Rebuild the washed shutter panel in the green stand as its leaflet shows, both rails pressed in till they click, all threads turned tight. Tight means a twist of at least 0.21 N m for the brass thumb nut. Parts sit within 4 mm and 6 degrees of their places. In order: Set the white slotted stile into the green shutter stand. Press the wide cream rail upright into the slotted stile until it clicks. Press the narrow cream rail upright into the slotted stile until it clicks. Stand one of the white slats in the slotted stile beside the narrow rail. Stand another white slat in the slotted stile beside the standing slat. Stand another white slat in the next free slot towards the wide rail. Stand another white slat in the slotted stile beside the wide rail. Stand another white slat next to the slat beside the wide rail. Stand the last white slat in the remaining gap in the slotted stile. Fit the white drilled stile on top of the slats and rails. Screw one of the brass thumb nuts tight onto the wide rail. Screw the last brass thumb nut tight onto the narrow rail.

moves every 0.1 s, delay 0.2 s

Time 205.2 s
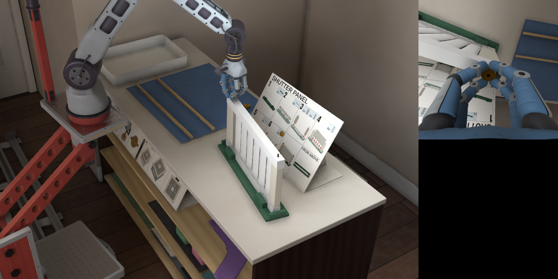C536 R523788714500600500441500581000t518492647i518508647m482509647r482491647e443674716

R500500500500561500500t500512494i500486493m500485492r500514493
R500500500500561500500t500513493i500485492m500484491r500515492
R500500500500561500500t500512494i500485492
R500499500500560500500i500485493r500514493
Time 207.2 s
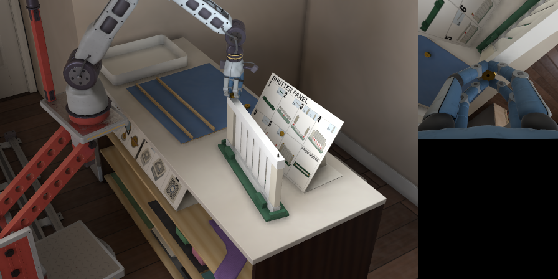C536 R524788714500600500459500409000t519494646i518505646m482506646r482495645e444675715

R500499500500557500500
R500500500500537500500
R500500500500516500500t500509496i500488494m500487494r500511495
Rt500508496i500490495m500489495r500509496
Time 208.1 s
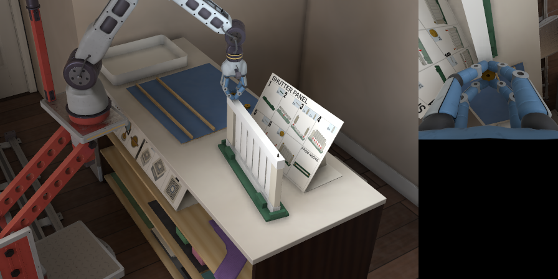C536 R523788714500600500402500482000t519494646i518506646m482506646r482494645e444675716

R500498500500487500500t500494500i500507500m500506500r500493501
R500496500500476500500t499492500i500510500m500509500r500489501
R500494500500465500500t500492500i500511500m500510500r500490500
R500493500500453500500t500495500i500506500m500506500r500495500
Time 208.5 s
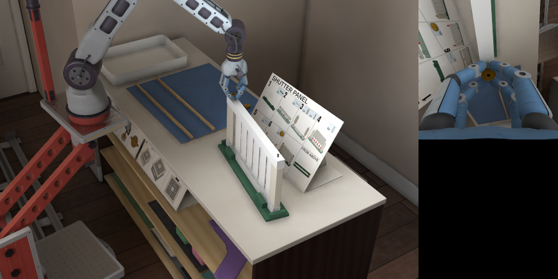C536 R523788714500600500405500469006t519489647i518511646m482511646r482488646e443674716

R500493500501445500500
R500494500501441500500
R500497500500440500500
R500499500500439500500
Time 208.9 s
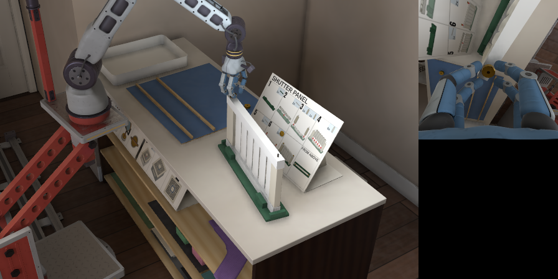C536 R523785714500600500445500417020t519482647i518518646m482518646r482482647e442674716

R500500500500439500500
R500500500501439500500
R500500500500439500500
R500500500500439500500
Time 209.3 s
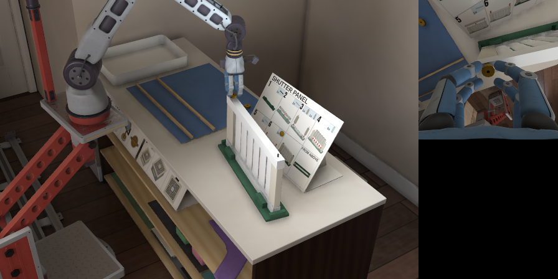C536 R523784714500600500525500403020t519482647i518518646m482518646r482482647e442673716

R500500500500439500500
R500500500501439501500
R500500500500439501500
R500500500500440500500
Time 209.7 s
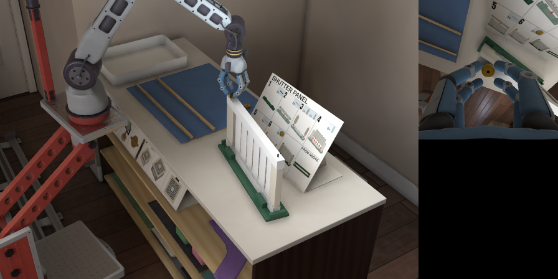C536 R523784714500600500589500454020t519482647i518518646m482518646r482482647e442673716

R500500500501440500500
R500500500501439500500
R500500500500439500500
R500500500500439500500
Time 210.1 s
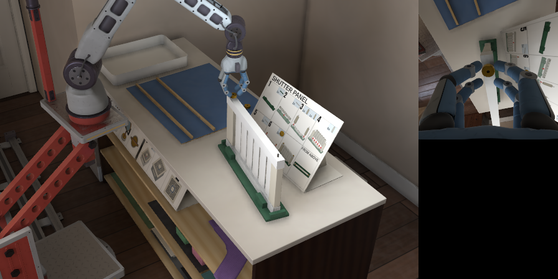C536 R523784714500600500594500535020t519482647i518518646m482518646r482482647e442673716

R500500500500439500500
R500500500500439500500
R500500500500439500500
R500503500500439500500
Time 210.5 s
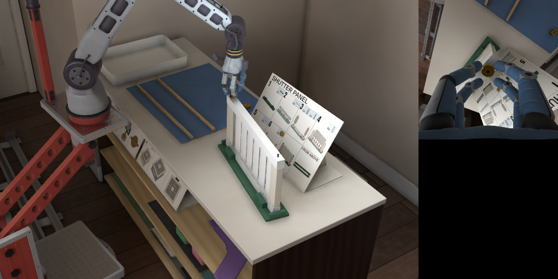C536 R523784714500600500536500593020t519482647i518518646m482518646r482482647e442673716

R500504500501440500500
R500506500500440500500
R500508500500439500500
R500507500500439500500
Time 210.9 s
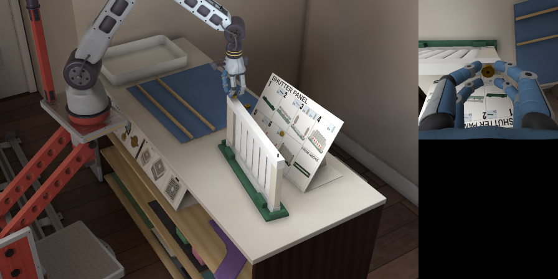C536 R523785714500600500455500589020t519482647i518518646m482518646r482482647e442673716

R500505500500443500500
R500503500500463500500
R500501500500484500500
R500500500
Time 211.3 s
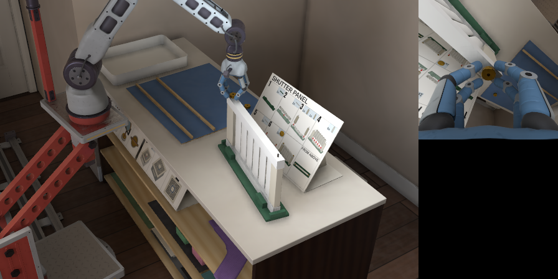C536 R524788714500600500405500530020t519482647i518518646m482518646r482482647e443674716

hold
hold
R500500500500501500500t500504500i500497500m500497500r500504500
R500500500500503500500t500505500i500495500m500496500r500505500
R500500500500508500500t500505500m500496500r500505500
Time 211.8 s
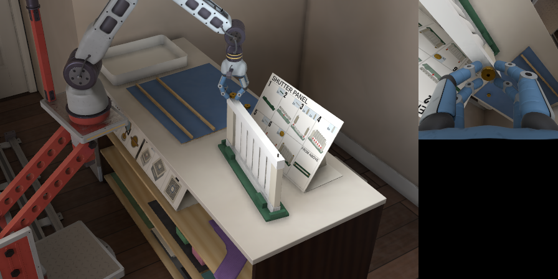C536 R523788714500600500403500524019t519482647i518518646m482518646r482482647e443674716

R500500500500513500500t500505500i500495500m500495500r500505500
R500500500500524500500t500505500i500495500m500495500r500505500
R500500499500535500500t500505500i500495500m500495500r500505500
R500500499500547500500t500505500i500495500m500495500r500505500
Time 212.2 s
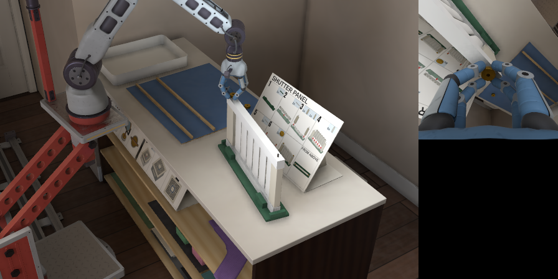C536 R523788714500600500407500536007t519489647i518513647m482513646r482488647e443674716

R500500500500555500500t500505500i500495500m500495500r500505500
R500500500500560500500t500500499i500495500m500499500r500504500
R500501500500561500500t500504497i500494497m500494497r500506497
R500501500500561500500t500509495i500488494m500488494r500512494
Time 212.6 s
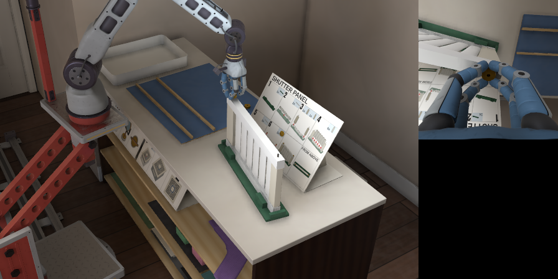C536 R523788713500600500450500586000t519493647i518509647m482509647r482492647e443674716

R500500500500561500500t500513494i500485491m500484491r500515491
R500500500500561500500m500485492
R500499500500560500500r500514493
R500499500500560500500i500486493
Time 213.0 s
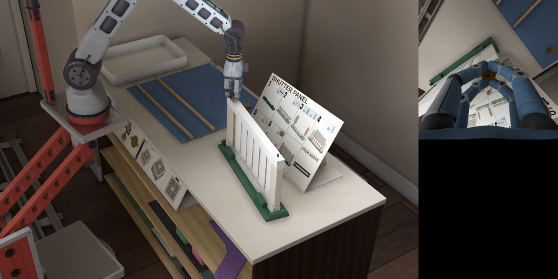C536 R523788713500600500531500595000t519494646i518506646m482507645r482495645e443674716

R500499500500561500500
R500499500500561500500m500486493
R500499500500561500500
R500499500500561500500
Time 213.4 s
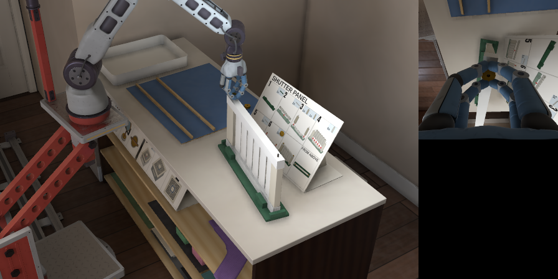C536 R523788713500600500591500541000t519495646i518506645m482507645r482495645e443674716

R500499500500561500500
R501499500499561500500
R501500500499561500500
R500500500500561500500
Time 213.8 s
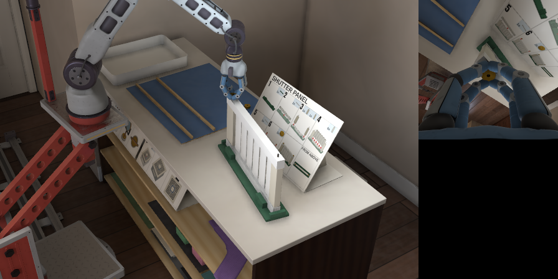C536 R523788714500600500591500459000t519495646i518506645m482507645r482495645e443674716

R499499500500561500500
R500499500500561500500
R500500500500561500500
R500500500500561500500
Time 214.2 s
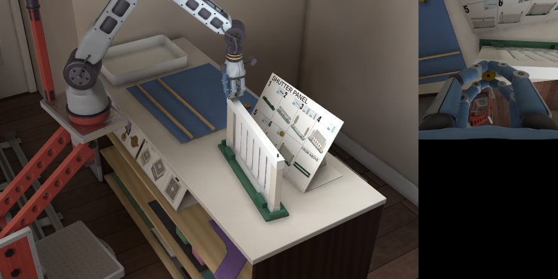C536 R523788714500600500531500405000t519495646i518506645m482507645r482495645e444675716

R500499500499561500500
R500499500499561500500
R500500500500561500500
R500500499500561500500
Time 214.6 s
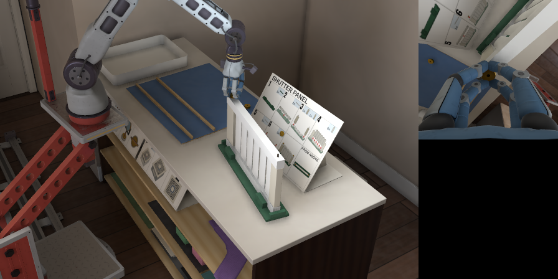C536 R524788714500600500449500414000t519495646i518506645m482507645r482495645e444675716

R500499500500557500500
R500499500500537500500
R500499500500516500500
hold
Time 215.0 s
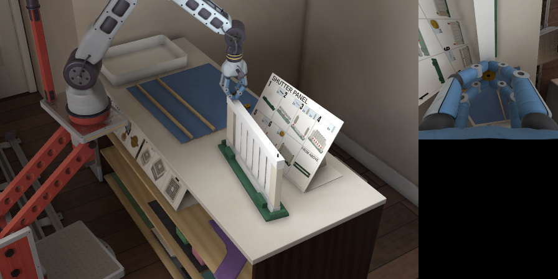C536 R524788714500600500403500476000t519495646i518506646m482507645r482495645e444675716

Rt499510495
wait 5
R500499499500499500500t500504498i500494497m500494497r500505497
R500498499500497500500t500498501i500502501m500502501r500498501
R500498500500492500500t500495501i500505501m500505501r500494501
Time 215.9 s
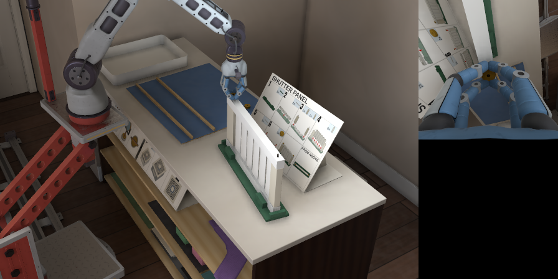C536 R524788714500600500402500482000t519495646i518506646m482507645r482495645e444675716

R500497500500487500500t499492501i500508501m500509501r500491501
R500496500500476500500t499488500i500512500m500512500r500487500
R499494500500465500500t500492500i500509500m500508500r500488500
R499493500500453500500i500504500m500503500r500495500
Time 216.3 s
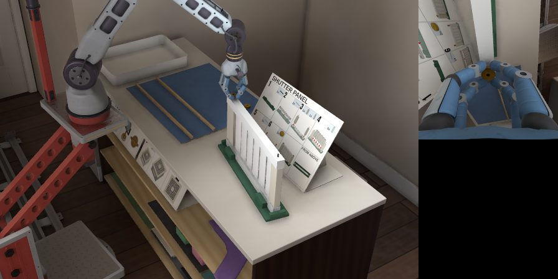C536 R524788714500600500405500469008t518488647i518512647m482513646r482488646e443674716

R500493500500445500500
R500495500500441500500
R500497500500440500500r500501500
R500499500500439501500
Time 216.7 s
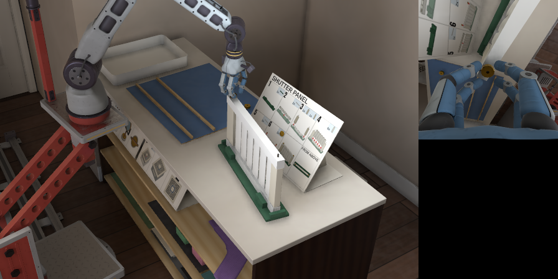C536 R523785713500600500445500417020t519482647i518518647m482519646r482481646e442674716

R500500500500439501500
R500500500501439500500
R500499500501439500500
R500500500500439500500
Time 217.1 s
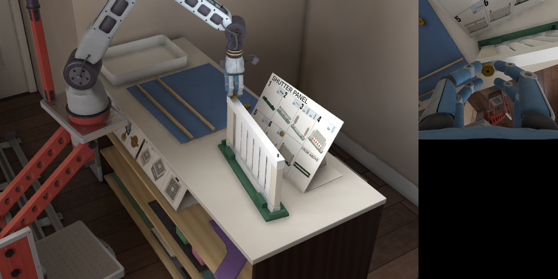C536 R523784714500600500525500403020t519482647i518518647m482518646r482482646e442674716

R500501500500440500500
R500500500501440500500
R500500500501439500500
R500500500500439500500
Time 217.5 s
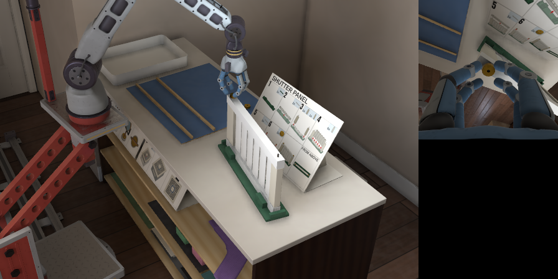C536 R523784713500600500589500454020t519482647i518518647m482518646r482482646e442673716

R500500500500439500500
R500500500500439500500
R500500500500439500500
R500500500500440500500
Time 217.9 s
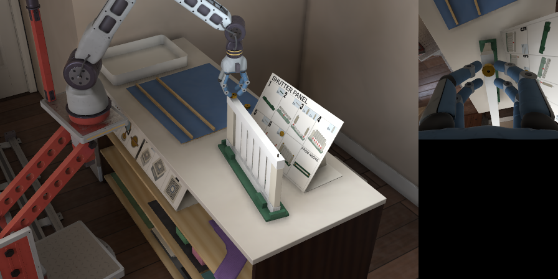C536 R523784714500600500594500535020t519482647i518518647m482518646r482482646e442673716

R500500500500440500500
R500500500500439500500
R500500500500439500500
R500502500500439501500
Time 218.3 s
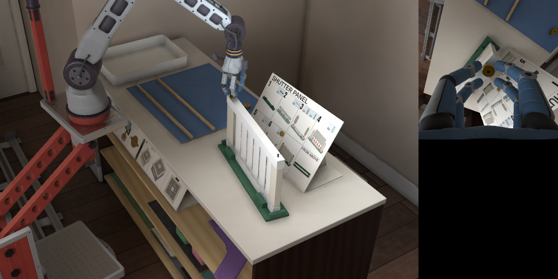C536 R523784714500600500537500593020t519482647i518518647m482518646r482482646e442673716

R500504500500439501500
R500507500500439500500
R500508500501440500500
R500507500501440500500
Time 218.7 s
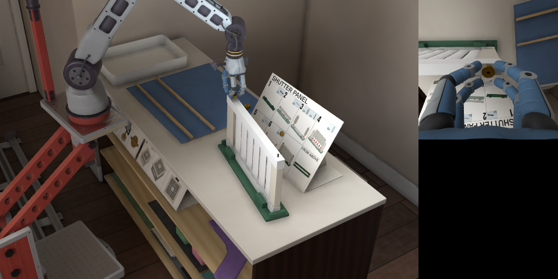C536 R523785713500600500455500589020t519482647i518518647m482518646r482482646e442674716

R500505500500443500500
R500502500500462500500
R500501500500484500500
hold
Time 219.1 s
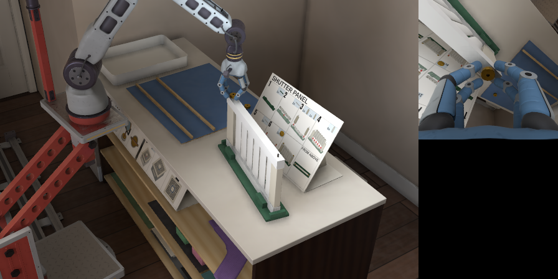C536 R523788713500600500405500530020t519482647i518518647m482518646r482482646e443674716

hold
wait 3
R500501500
hold
hold
